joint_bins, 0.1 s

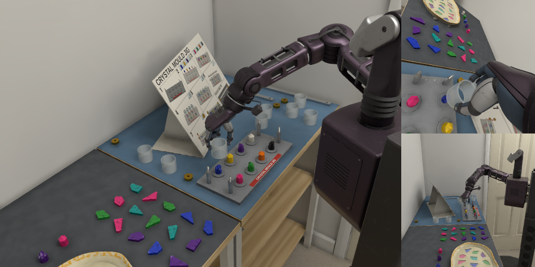R joints 108 7 -106 100 100 -38 10, 405 175 120, -1 -1 -100, 15 99 -1, 28, tips 13 11 104, 13 66 106, 5 38 53, -8 36 47, -18 35 43. Torso joints 613. Base. Camera -375 555 759, 76 -32 -57, -42 -90 -6

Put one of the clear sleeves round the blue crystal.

123 127 124 128 120 133 132 41 128 128 128 128 128 128 128 128 128 128 128 128 128 128 128 128 128 128 128
